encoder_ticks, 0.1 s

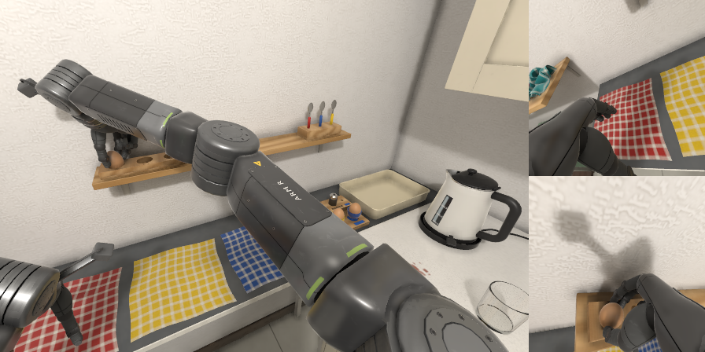R joints 103 14 -81 40 53 -90 80, 700 -230 339, 17 12 -98, 57 -82 0, 35, tips 15 20 124, 24 70 125, 6 70 125, -10 40 62, -21 39 56. L joints 53 3 -48 95 14 -103 50, 513 -16 135, 0 0 -100, -100 0 0, 96, tips 15 12 123, 21 -106 124, 4 -106 125, -13 -107 122, -28 -104 102. Torso joints 385. Base. Head -49 30. Camera 54 -69 601, 57 -65 -50, -75 -66 0
3218,2210,1128,2502,2657,1030,2963,35,15,20,124,24,70,125,6,70,125,-10,40,62,-21,39,56,2647,2083,1497,3129,2206,877,2619,96,15,12,123,21,-106,124,4,-106,125,-13,-107,122,-28,-104,102,385,0,0,2048,1493,2387

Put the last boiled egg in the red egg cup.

3218,2210,1128,2502,2657,1029,2963,20,15,27,123,24,66,124,6,67,124,-10,40,59,-21,40,54,2647,2084,1497,3129,2206,877,2619,96,15,12,123,21,-106,124,4,-106,125,-13,-107,122,-28,-104,102,385,0,0,2048,1494,2387
